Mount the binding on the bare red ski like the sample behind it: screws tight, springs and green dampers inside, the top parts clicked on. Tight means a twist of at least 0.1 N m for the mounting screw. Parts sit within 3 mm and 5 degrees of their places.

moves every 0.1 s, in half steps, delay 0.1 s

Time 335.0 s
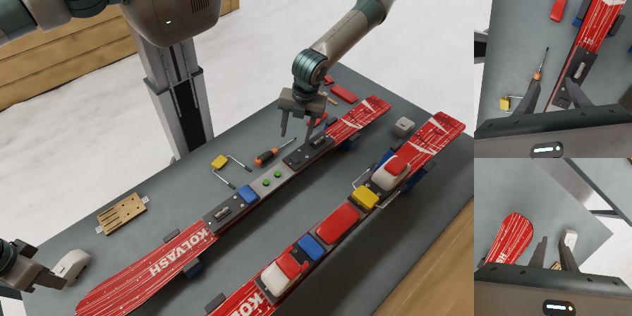C555 R384667281500600500408499538030e331567340 L544672396500600500595500470066e599580457

L609514640500450500500
L609516640500452500500e528490675
L610518638502452501500e518484674
L608518637502452501500e505480668
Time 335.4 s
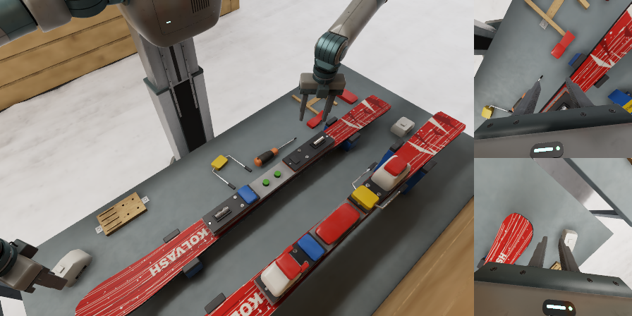C555 R384667281500600500408499538030e331567340 L563674418500600500600500498066e605578487

L608520637500452500500
L608522637501452498500
L610524638501452498500
L610526638501452498500
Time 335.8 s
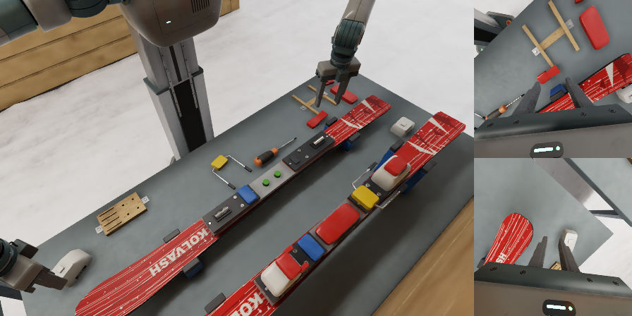C555 R384667281500600500408499538030e331567340 L581678440500600500597500525066e603576515

L608528637500452500500
L604532631500452500500
L597534623501454498500
L585538603501462498500
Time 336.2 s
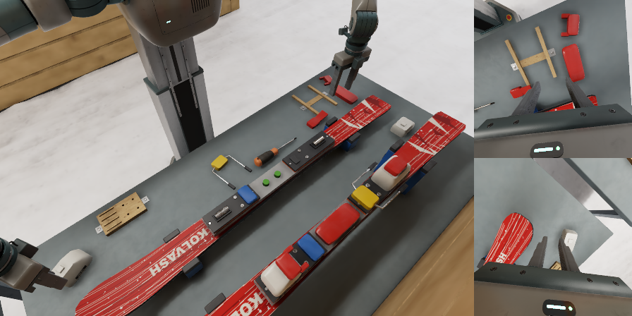C555 R384667282500600500408499538030e331567340 L598683462499600500586501551066e596573535

L562540581501470498500
L541536552501480498500
L520526528501488498500
L508516511
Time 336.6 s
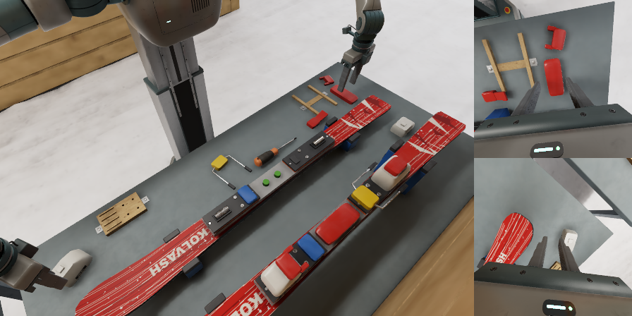C555 R384667282499600500408499538030e331567339 L607689472500600500578500562066e594572540

L501510503
hold
hold
L499500502
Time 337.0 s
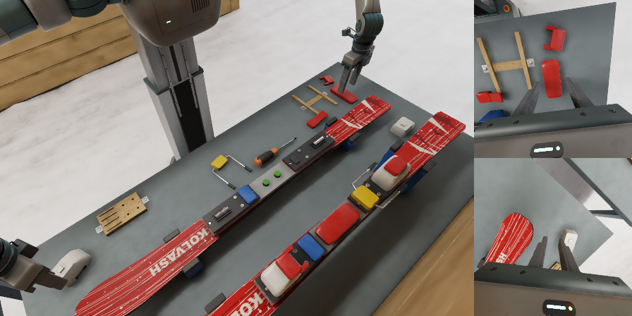C555 R384667281499600500408499538030e331567339 L607691473500600500578500563066e594573540

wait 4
L498498499
hold
hold
hold
L497510501499500502497e505500489
